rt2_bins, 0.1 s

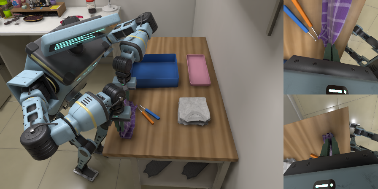R 470 -185 84, 1 0 -100, -94 -34 -1, 9. L 398 10 82, 0 0 -100, -94 -33 0, 2. Base. Camera 871 -722 874, -34 66 -67, 91 42 -5

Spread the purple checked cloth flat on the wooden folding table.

0 118 124 117 128 128 128 237 118 125 118 128 128 128 253 128 128 128
